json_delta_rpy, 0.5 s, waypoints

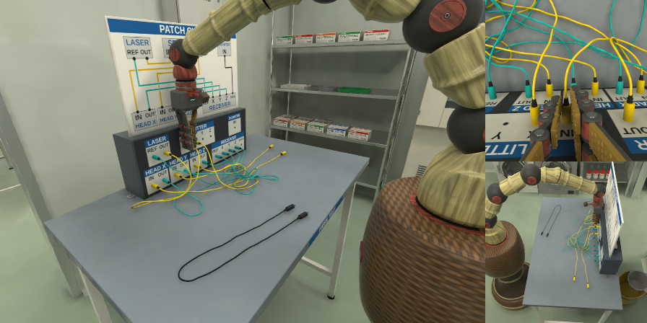R 768 -46 144, 5 -1 -100, 25 97 0, 11. Base. Camera 294 605 418, 36 -84 -40, -92 -39 -2

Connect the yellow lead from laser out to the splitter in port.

{"arm": {"position": {"x": -0.3, "y": 0.2, "z": 0.1}, "rotation": {"roll": -0.2, "pitch": 0.2, "yaw": 0.0}, "grip": 0.19}}
